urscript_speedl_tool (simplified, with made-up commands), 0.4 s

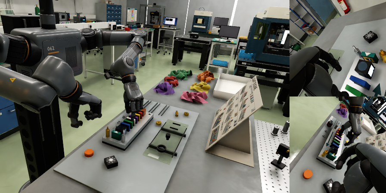R -166 355 564, 0 100 0, 53 0 84, 15, tips 18 25 108, 26 68 109, 6 44 75, -13 40 67. L -29 430 786, 2 100 -3, -51 3 86, 28, tips 17 -17 124, 26 -79 125, 6 -44 75, -13 -41 66. Base. Camera 545, 3 40 92, 100 -7 0

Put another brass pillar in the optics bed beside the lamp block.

right: speedl(in_tool([0.000, 0.000, 0.000, 0.00, 0.00, 0.00]), a=5)
right: rq_move(216)
right: set_thumb([0.000, 0.000, 0.000])
right: set_index([0.000, 0.000, 0.000])
right: set_middle([0.000, 0.000, 0.000])
right: set_ring([0.000, 0.000, 0.000])
left: speedl(in_tool([-0.198, 0.034, 0.020, -0.03, -0.01, -0.66]), a=5)
left: rq_move(209)
left: set_thumb([0.003, -0.009, -0.002])
left: set_index([-0.001, 0.027, -0.002])
left: set_middle([0.000, 0.000, -0.005])
left: set_ring([0.000, 0.000, -0.003])
set_base([0.000, 0.000, 0.000])
